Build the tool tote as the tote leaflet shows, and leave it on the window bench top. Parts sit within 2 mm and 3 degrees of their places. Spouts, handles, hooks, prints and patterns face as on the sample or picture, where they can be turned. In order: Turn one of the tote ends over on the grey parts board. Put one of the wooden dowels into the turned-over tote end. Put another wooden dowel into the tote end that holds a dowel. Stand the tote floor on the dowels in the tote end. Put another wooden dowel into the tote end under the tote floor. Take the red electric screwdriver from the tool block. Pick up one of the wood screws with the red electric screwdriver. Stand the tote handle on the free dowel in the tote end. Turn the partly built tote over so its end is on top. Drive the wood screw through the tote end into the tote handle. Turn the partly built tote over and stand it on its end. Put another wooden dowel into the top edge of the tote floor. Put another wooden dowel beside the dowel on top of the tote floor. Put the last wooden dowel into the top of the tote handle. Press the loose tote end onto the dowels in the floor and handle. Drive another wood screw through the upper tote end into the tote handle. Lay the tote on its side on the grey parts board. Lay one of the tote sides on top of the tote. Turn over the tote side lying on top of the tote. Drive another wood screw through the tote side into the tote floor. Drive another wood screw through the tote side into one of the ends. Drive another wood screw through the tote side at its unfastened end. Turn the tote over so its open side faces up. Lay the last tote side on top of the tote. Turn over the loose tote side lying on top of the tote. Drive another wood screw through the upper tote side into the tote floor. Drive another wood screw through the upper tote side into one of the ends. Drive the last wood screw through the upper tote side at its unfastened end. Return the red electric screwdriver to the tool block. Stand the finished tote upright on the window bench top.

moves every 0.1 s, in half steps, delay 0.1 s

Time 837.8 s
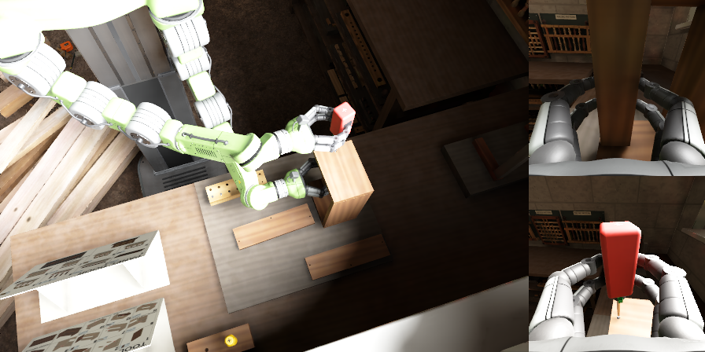C568 R546736377591513539539497408035t519477645i518528647m482528646r482477644e420743382 L549810373596500530530500404053t519534646i518465646m482465646r482534646e455786419

R502556502
R502556502
R502558502
hold
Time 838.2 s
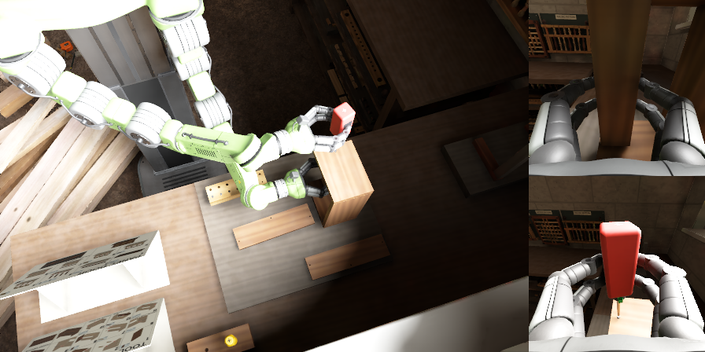C568 R546736377591513539539497408035t519477645i518528647m482528646r482477644e420743382 L549810373596500530530500404053t519534646i518465646m482465646r482534646e455786419

hold
hold
R504556502
R504558502
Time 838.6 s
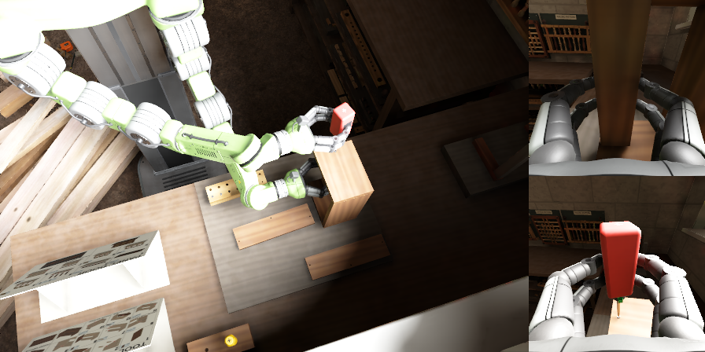C568 R546737377591513539540496408035t519477645i518528647m482528646r482477644e420743382 L549810373596500530530500404053t519534646i518465646m482465646r482534646e455786419

hold
hold
hold
R502556502
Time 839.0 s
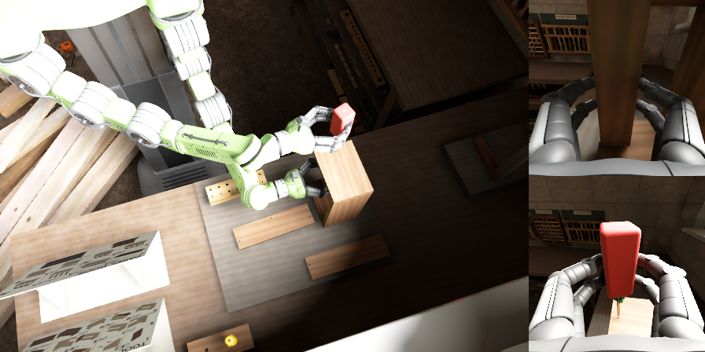C568 R546737377591513539540496408035t519477645i518528647m482528646r482477644e420743382 L549810373596500529529500404053t519534646i518465646m482465646r482534646e455786419

R502556502
R502558502
hold
hold
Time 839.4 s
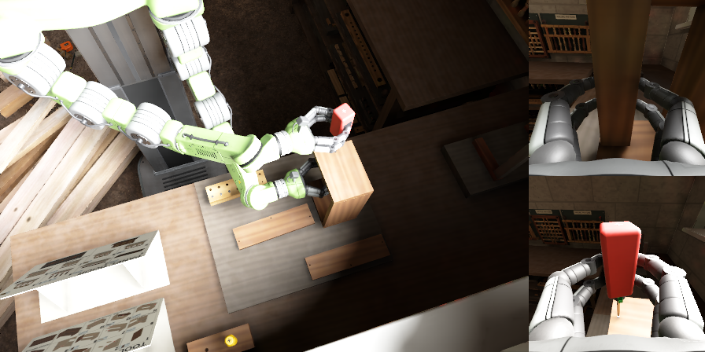C568 R546737377591513539540496408035t519477645i518528647m482528646r482477644e420743382 L549810373596500529529500404053t519534646i518465646m482465646r482534646e455786419

hold
hold
R504556502
R504558502
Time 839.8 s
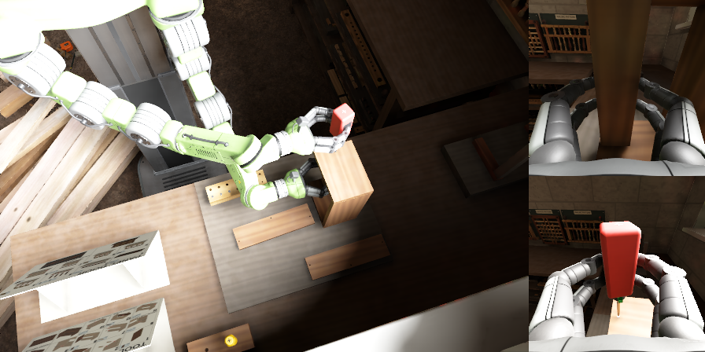C568 R546737377591513539540496408035t519477645i518528647m482528646r482477644e420744382 L549810373596500529529500404053t519534646i518465646m482465646r482534646e455786419

hold
R502556502
R502556502
R502556502
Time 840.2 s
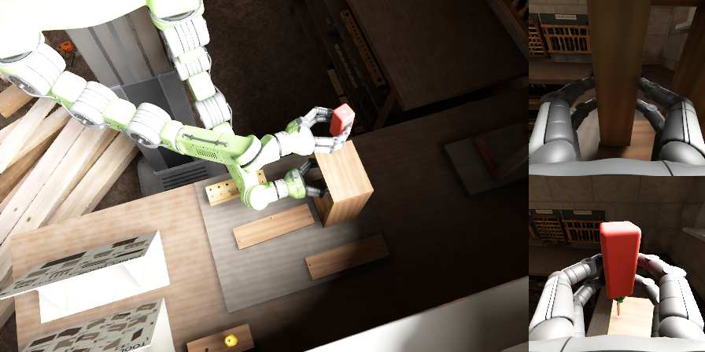C568 R546738377591513539540497408035t519477645i518528647m482528646r482477644e420744382 L549810373596500529529500404053t519534646i518465646m482465646r482534646e455786419

hold
R502558502
hold
hold
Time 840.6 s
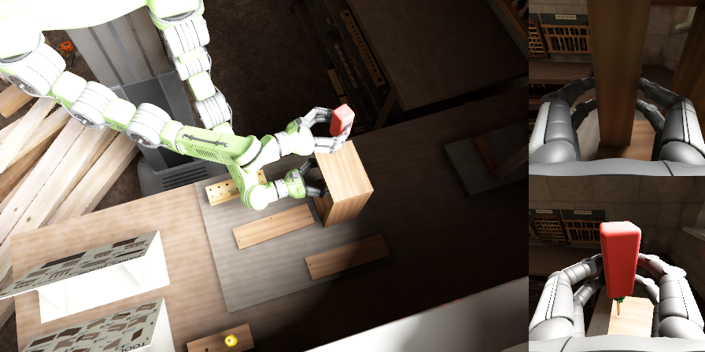C568 R546738377591513539540496408035t519477645i518528647m482528646r482477644e420744382 L549810373596500529529500404053t519534646i518465646m482465646r482534646e455786419

hold
R504556502 Li501555469m501555469r501445469
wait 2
R502558502
Lt499460485i501555470m501555470r501445470
Li501555470m501555470r501445470
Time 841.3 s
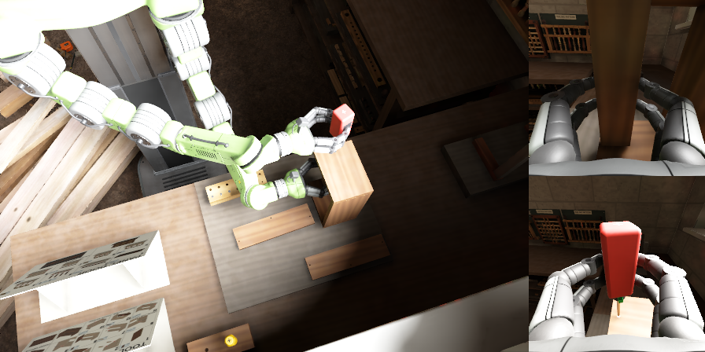C568 R546738377591513539540496408035t519477645i518528647m482529646r482478644e420744382 L549810373596500529529500404053t519534646i518465646m482465646r482534646e455786419

Li501555470m501555470r501445470
Li501555469m501555469r501445469
L500498500500498500500
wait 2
R504550502
R506538502
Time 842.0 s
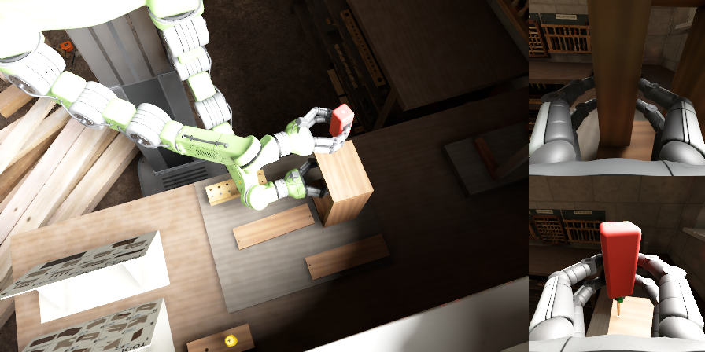C568 R546738377591513539540496408035t519477645i518528647m482529646r482478644e419744382 L549810373596500530530500404053t518534646i518465646m482465646r482534646e455786419

R506518502
R504494502
R494466498
R478436494 L498498502
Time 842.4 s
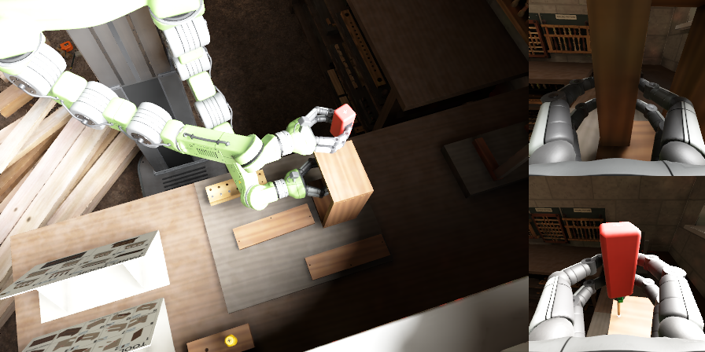C568 R547738377591515539540497408035t518477645i518528647m482529646r482478644e420742382 L549810373596500530530500404053t518534646i518465646m482465646r482534646e455786419

R452412487
R432410479
R421410471
R417412465
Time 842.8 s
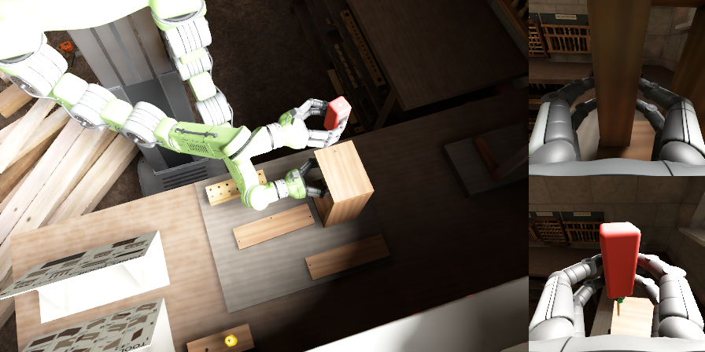C568 R539723374591517538538499408035t518477645i518528647m482528646r482477644e416740381 L549810373596500530530500404053t518534646i518465646m482465646r482534646e455786419

R415422456
R415434448500504500500 L498496502
R417460437500512500500 L498490502
R421486427500520498500 L496482502
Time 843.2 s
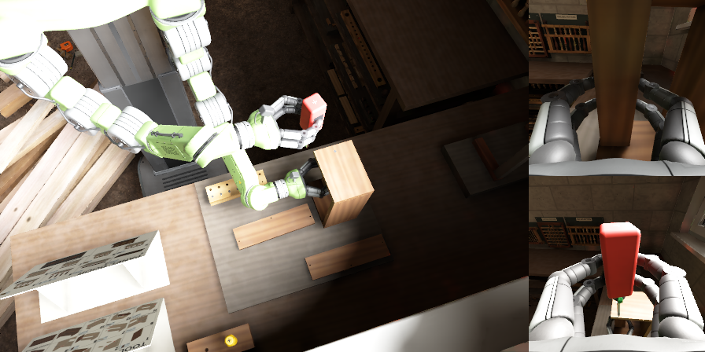C568 R522707365592517536537499407035t518477645i518528647m482528646r482477644e409738376 L549810373595500530530500405053t518534646i518465646m482465646r482534646e455786419

R429522423500528500500 L496468502494498500500
R437548423500530500500 L498456502486496500500
R443568427500528498500 L500448504470492497500
R445578431500526498500 L502448506454486495500t502459484i500554470r500446470
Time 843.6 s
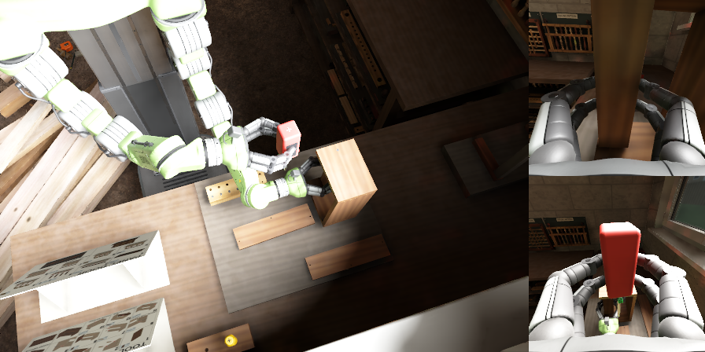C568 R508711348597517519519499402035t518477645i518528647m482528646r482477644e398746374 L549806373595502531531497405053t517535646i518466645m482465646r482534646e454785420

R443584433500524500500 L504450504442480495500i500552472r500448471
R437580435500524500500 L506454502436478493500
R431576437500522500500 L504462504434474491500
R425568443498520500500 L504462506434472489500
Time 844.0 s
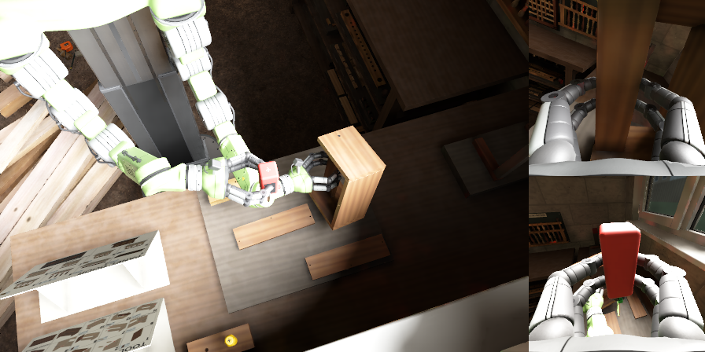C568 R497728333599517501501499400035t518477645i518528647m482528646r482477644e387760376 L551798374591513540542464417053t518536647i518467645m482464646r482533645e457782417

R419558447498518500500 L504464506436470489500
R421548453500516500500 L504468506438470487500
R429536461500512500500 L506470506438468485500
R439524469500510500500 L506472506440466483500
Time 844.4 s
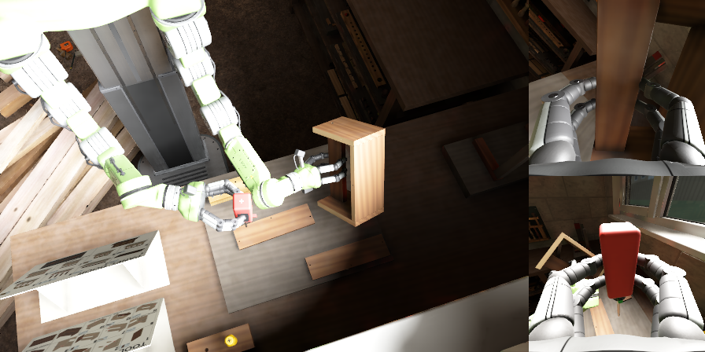C568 R481741320598517487487499401035t518477645i518528647m482528646r482477644e376769379 L552792375582528550553431451053t518536647i518467645m482464646r482533645e461779411

R448516477500508498500 L506476504440464483500
R456512481500506498500 L504478506442462483500
R460508485500504500500 L504480506444460481500
R464504487500504500500 L504482506448458479500
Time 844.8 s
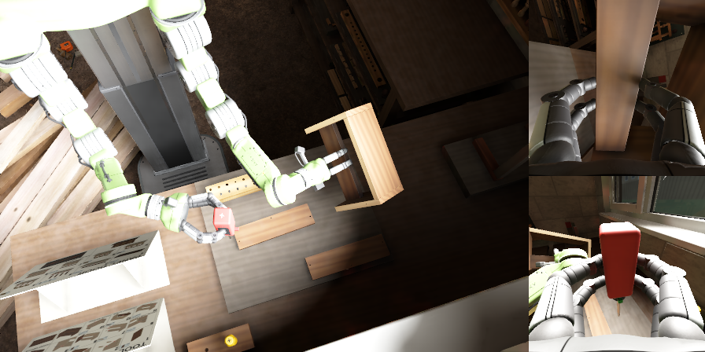C568 R470746314597517481481499402035t518477645i518528647m482528646r482477644e371773381 L554789376571543555552415498053t519535647i518467645m482464646r482533645e467775405

R472502492 L504486506450458479500
R480502496500502500500 L506486506450456479500
R488500500 L506490506450454479500
L504492506452452479500
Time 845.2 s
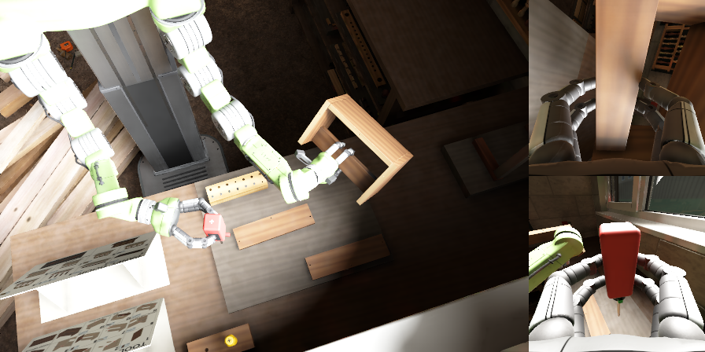C568 R465747312596517480479499402035t518477645i518528647m482528646r482477644e368774382 L555787377560556558535417544053t519535647i518466645m482464646r482533645e473770402

L504494508456452479500
L504496508458450479500
L504498506458450481500
L504500506460448481500
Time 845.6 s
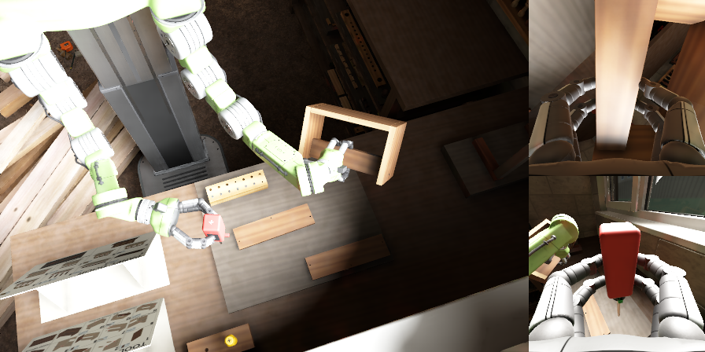C568 R465747312596517479479499402035t518477645i518528647m482528646r482477644e368774382 L557788378549567556507433574053t519535647i518466645m482464646r482533645e478764400

L504504508462446481500
L506506508464446483500t499458483m500557469
L506508508466446483500
L504512508468444485500
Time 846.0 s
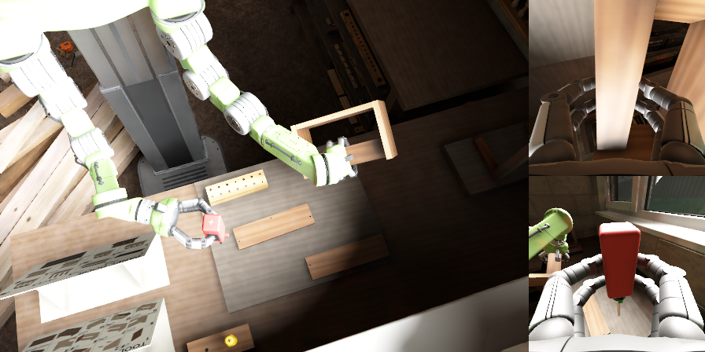C568 R465747311596517479479499402035t518477645i518528647m482528646r482477644e368774382 L559791379536580549464464586053t519535647i518466645m482464646r482533646e483759402

L504514508468444487500
L504516508468444489500
L504518508470442489500
L504520508472440492500
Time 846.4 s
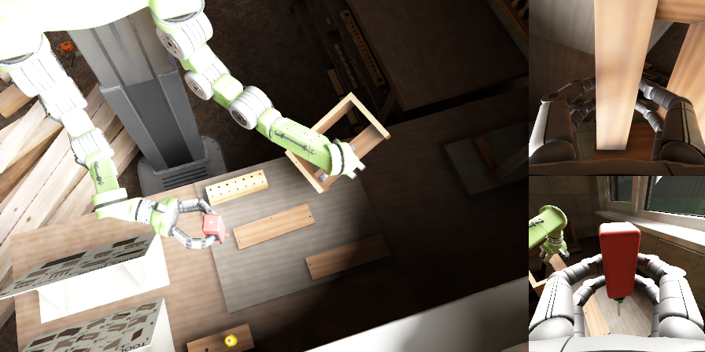C568 R465747311596517479479499402035t518477645i518528647m482528646r482477644e368774382 L561796380525588539429490569053t518535647i518467645m482464646r482533646e486756405

L506524508472440494500
L506526510474440496500
L504530510474440498500
L504532508474440500500
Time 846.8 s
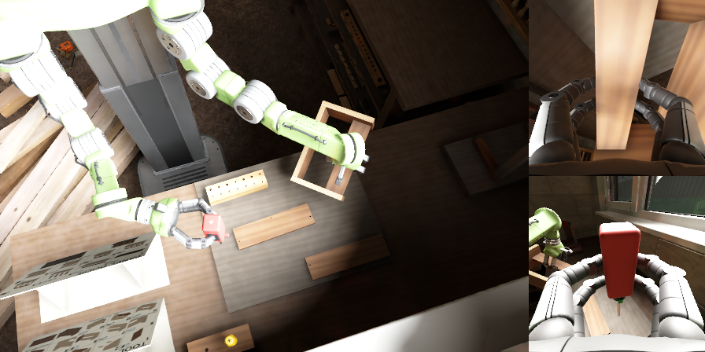C568 R465747312596517479479499402035t518477645i518528647m482528646r482477644e368774382 L563803381516595528405507532053t518535647i518467645m482464646r482533646e489754408

L504536510476438502500
L504536510476438504500
L504536510476442506500
Re502496498 L504536508478446508500e522510514
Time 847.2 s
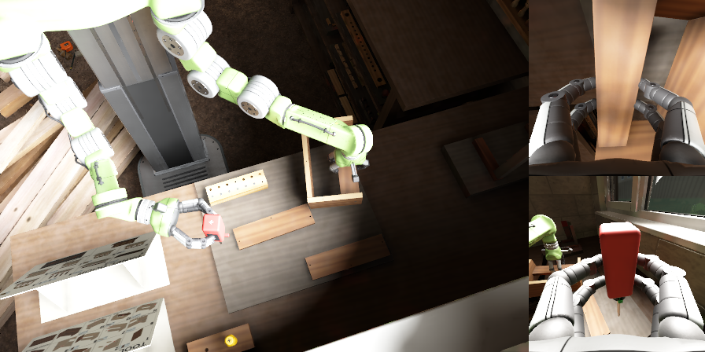C568 R465747312596517479479499402035t518477645i518528647m482528646r482477644e368774382 L564812382508599514402510485053t518535647i518467645m482465646r482534646e492755413

L504536508482454508500e520510512
L502532508486464508500
L498530504492478506500
L496524502496490504500
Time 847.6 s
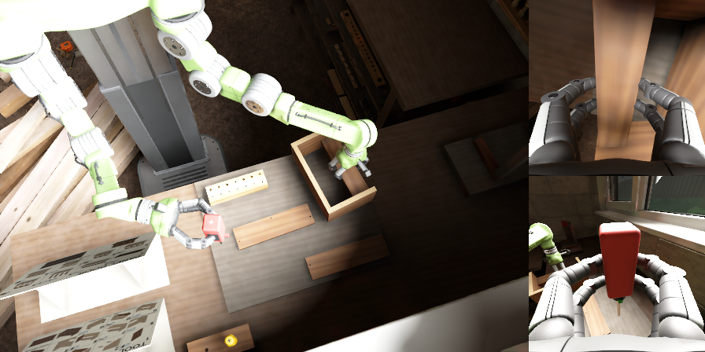C568 R465747312596517479479499402035t518477645i518528647m482528646r482477644e368774382 L566822383502600502413502451053t518535647i518467645m482465646r482534646e494758416

L494518502
L494514502
L494514502500500502500
R498498500 L496512502
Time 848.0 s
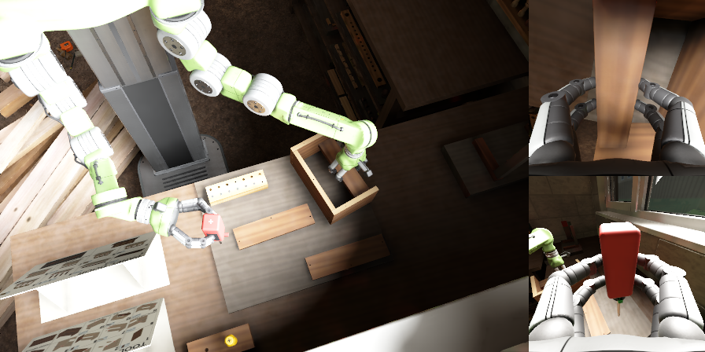C568 R465747312596517479479499402035t518477645i518528647m482528646r482477644e368774382 L566826383500600500415500447053t518535647i518466645m482465646r482533645e496759416

hold
hold
hold
hold
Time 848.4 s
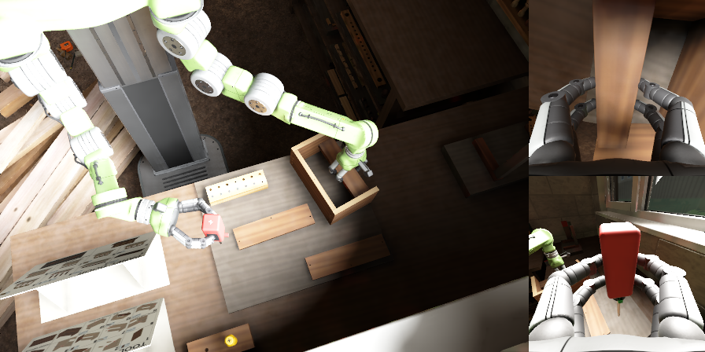C568 R465747312596517479479499402035t518477645i518528647m482528646r482477644e368774382 L566827383499600498415498447053t518534646i518466645m482464646r482533645e497759417

hold
R500498500t501538479i499446465m499446466r499549468
hold
R498498502
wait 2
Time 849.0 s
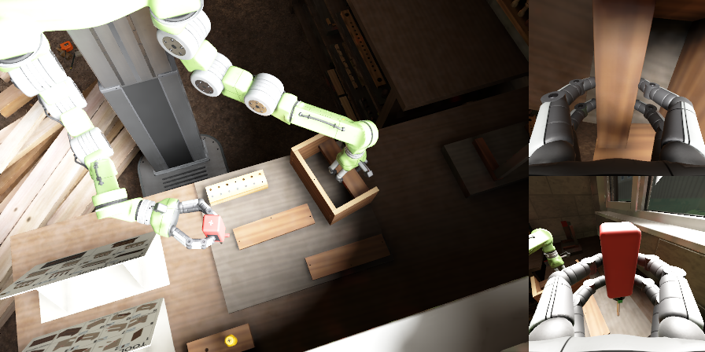C568 R465747311596517479479499402035t519477645i518528647m482528646r482477644e368774382 L566827383499600498415498447053t518534646i518466645m482464646r482533645e497759416

L494502502t501462485i500550476m500553474r500451476
L496506502502500498500t500482496i500525494m500527493r500475494
L498502502t500501500i500500501m500500501r500500501
L498498502500500498500i500499500m500499500r500501500
L498496502t500501500i500499500m500499500r500501500
L498490502t500501500i500499500m500499500r500501500
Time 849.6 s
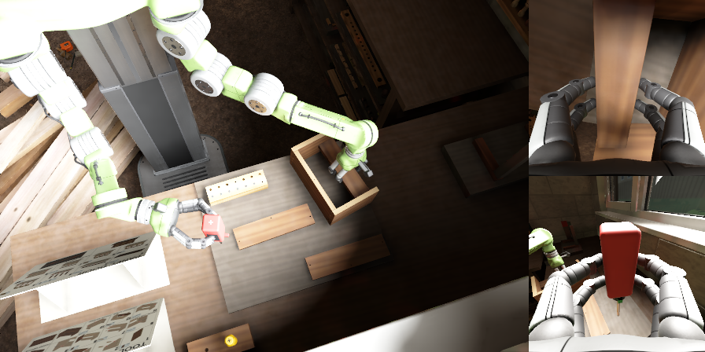C568 R465747311596517479479499402035t519477645i518528647m482528646r482477644e368774382 L566827383499600498415498447056t518536646i518464646m482462647r482534646e497759417

L496470502502500500500t500503500i500497500m500497500r500502500
L494448502502500500500t500509500i500491500m500491500r500510500
L492426500502502498500t500514500i500486500m500486500r500516500
L490418496502508496500t500513500i500487500r500515501
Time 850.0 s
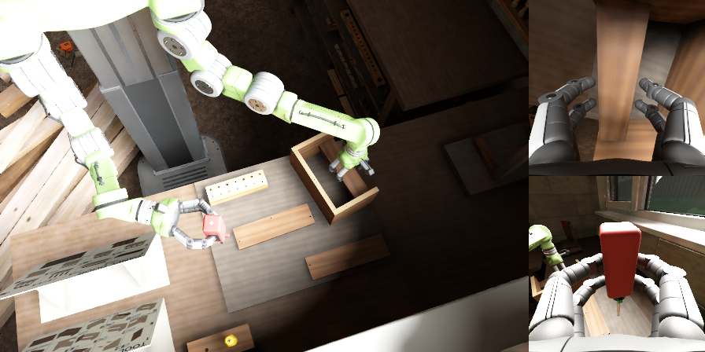C568 R465748311596517479479499402035t519477645i518528647m482528646r482477644e368774382 L566822383499600498415498447064t518541647i518460646m482458647r482538646e496756417

L480422478504522492500t500507500
L469436455506542488500i500496500
L455454435510562482500
L449466425514576480500
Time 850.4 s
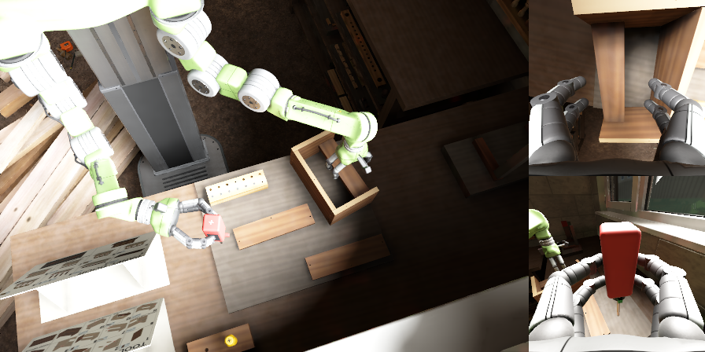C568 R465747312596517479479499402035t519477645i518528647m482528646r482477644e368774382 L563806378505600501408505462089t518553647i518448646m482447647r482553647e492752414

L445474427518582480500
L447476433522584482500
L449482443526584484500
L451486449528584488500
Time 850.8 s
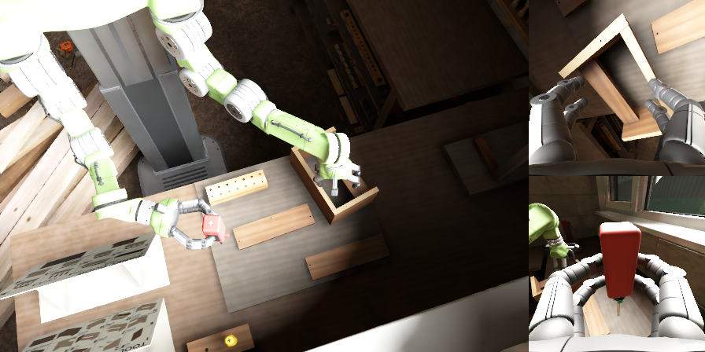C568 R465748311596517479479499402035t519477645i518528647m482528646r482477644e368774382 L553800363522597506404520521089t518553647i518447646m482447647r482553647e481756408

L453492457532584493500
L455494463534584495500
L455498467534586499500
L456500473536584503500
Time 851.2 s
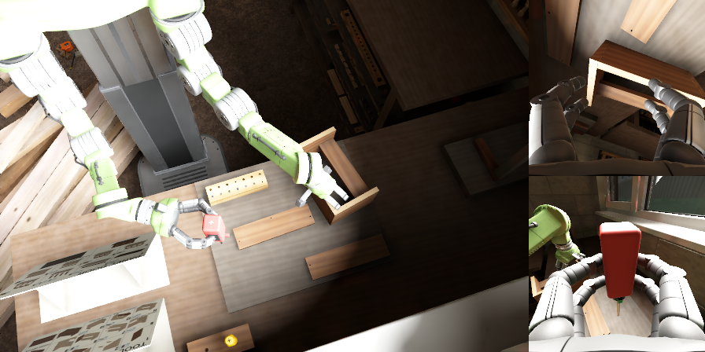C568 R465747311596517479479499402035t519477645i518528647m482528646r482477644e368774382 L543798353534594511437514576089t518553647i518447646m482447647r482553647e474759404

R496496502 L458504479536584505500
L460508481536584507500
L462510485536586511500
L462512487534586513500
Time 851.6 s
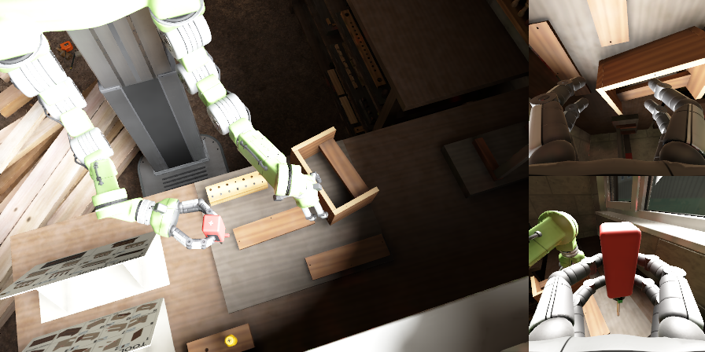C568 R465747311596517479479499402035t519477645i518528647m482528646r482477644e368774382 L536799348538592512486493599089t518553647i518447646m482447647r482553647e469762402

L464516491534586515500
L464520493532584515500
L466520493530584517500
L466524495528586518500
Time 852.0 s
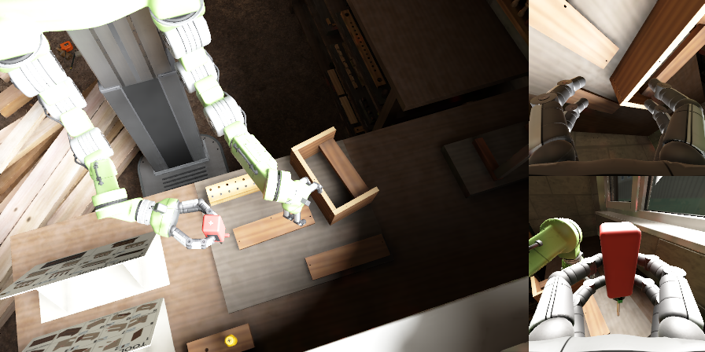C568 R465747311596517479479499402035t519477645i518528647m482528646r482477644e368774382 L528803345537592511554469578089t518553647i518447646m482447647r482553647e466765402

L466526495526588520500
L466528495524588518500
L466530495522586518500
L466534497520586520500
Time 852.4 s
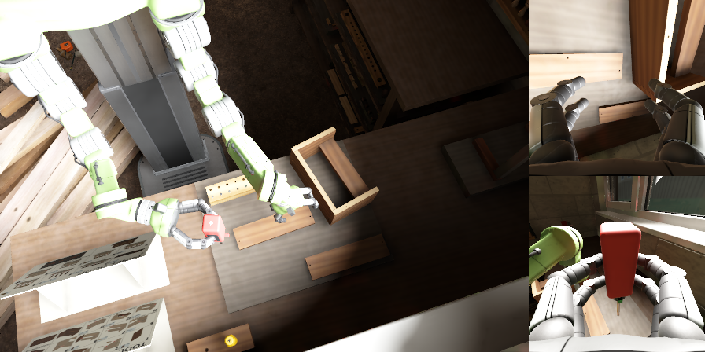C568 R465747311596517479479499402035t519477645i518528647m482528646r482477644e368774382 L522808344531595508589468531089t518553647i518447646m482447647r482553647e465769404

L468534495518588520500
L468536495516588520500
L468536493512588520500
L468540493510588520500
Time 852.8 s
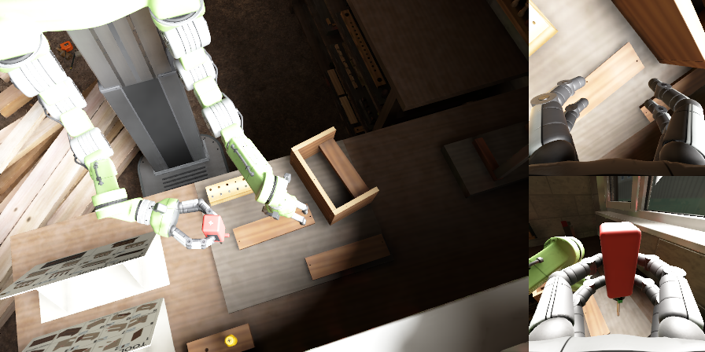C568 R465747311596517479479499402035t519477645i518528647m482528646r482477644e368774382 L514817342520598505590484459089t518553647i518447646m482447647r482553647e464772405

L468542491506584520500
L468542491504576518500
L472538492500558516500
L476532492498538514500
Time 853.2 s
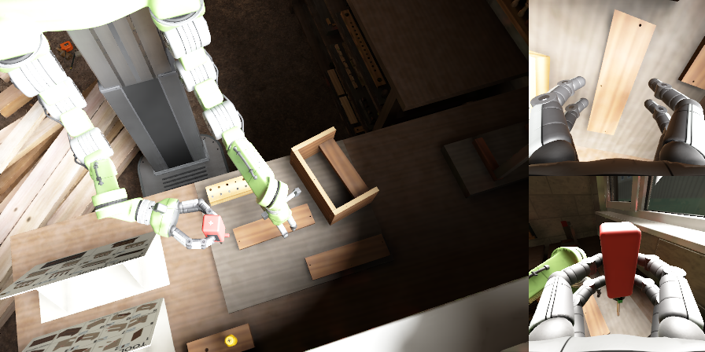C568 R465747311596517479479499402035t519477645i518528647m482528646r482477644e368774382 L507826340508600502551498414089t518553647i518447646m482447647r482553647e464776405

L482522494498522510500
L488512498500510504500
L494504500500504502500
hold
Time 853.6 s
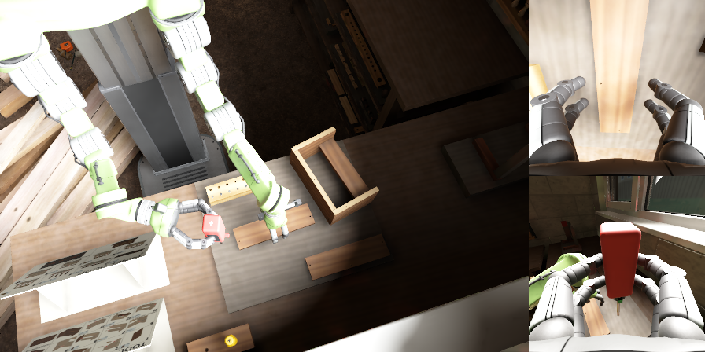C568 R465747311596517479479499402035t519477645i518528647m482528646r482477644e368774382 L503831338501600500534500406089t518553647i518447646m482447647r482553647e464778405

hold
Le500524498
Le500524498
hold
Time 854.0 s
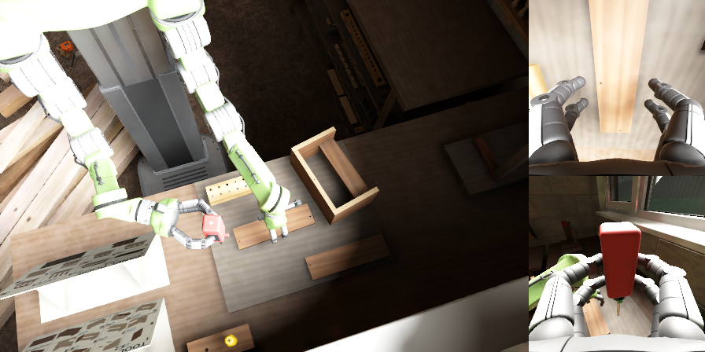C568 R465747311596517479479499402035t519477645i518528647m482528646r482477644e368774382 L503832338500600500533500406089t518553647i518447646m482447647r482553647e465779404

hold
hold
L498504502
L500510504
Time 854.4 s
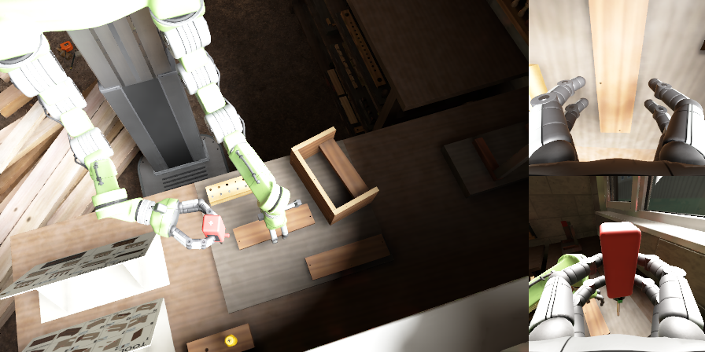C568 R465747311596517479479499402035t519477645i518528647m482528646r482477644e368774382 L503832338500600500533500406089t518553647i518447646m482447647r482553647e465780404

L502520504
L502526504
L500526502
L498524502
